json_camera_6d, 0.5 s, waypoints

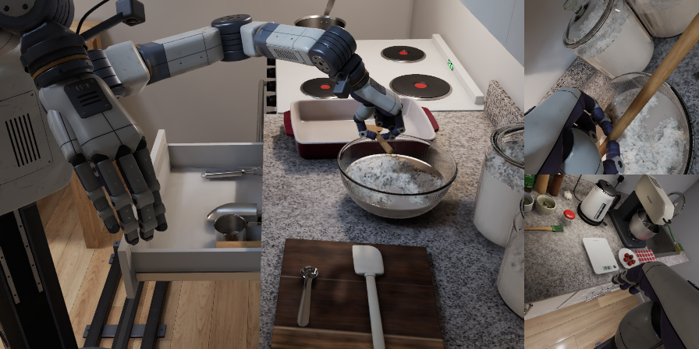R -149 27 624, 2 84 54, 66 40 -64, 96, tips 15 -12 123, 21 106 124, 4 106 125, -13 107 122, -28 104 102. L 242 -72 1191, 3 78 63, -100 -4 9, 1, tips 17 -35 106, 18 -56 108, 7 -45 62, -10 -43 56, -22 -42 51. Base. Camera 908, -2 -84 -54
{"right": {"position": [-0.149, 0.027, 0.624], "rotation": [0.751, -0.372, 0.546, 0.660, 0.396, -0.638], "gripper": 0.096, "thumb": [0.015, -0.012, 0.123], "index": [0.021, 0.106, 0.124], "middle": [0.004, 0.106, 0.125], "ring": [-0.013, 0.107, 0.122], "little": [-0.028, 0.104, 0.102]}, "left": {"position": [0.242, -0.072, 1.191], "rotation": [-0.094, 0.630, -0.771, -0.995, -0.036, 0.091], "gripper": 0.001, "thumb": [0.017, -0.035, 0.106], "index": [0.018, -0.056, 0.108], "middle": [0.007, -0.045, 0.062], "ring": [-0.010, -0.043, 0.056], "little": [-0.022, -0.042, 0.051]}, "base": [0.000, 0.000, 0.000]}

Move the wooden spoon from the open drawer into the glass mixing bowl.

{"right": {"position": [-0.149, 0.027, 0.624], "rotation": [0.750, -0.373, 0.546, 0.661, 0.397, -0.638], "gripper": 0.096, "thumb": [0.015, -0.012, 0.123], "index": [0.021, 0.106, 0.124], "middle": [0.004, 0.106, 0.125], "ring": [-0.013, 0.107, 0.122], "little": [-0.028, 0.104, 0.102]}, "left": {"position": [0.292, 0.004, 1.206], "rotation": [-0.001, 0.635, -0.772, -1.000, 0.019, 0.016], "gripper": 0.000, "thumb": [0.018, -0.041, 0.104], "index": [0.020, -0.049, 0.104], "middle": [0.007, -0.045, 0.063], "ring": [-0.010, -0.043, 0.056], "little": [-0.022, -0.042, 0.051]}, "base": [0.000, 0.000, 0.000]}
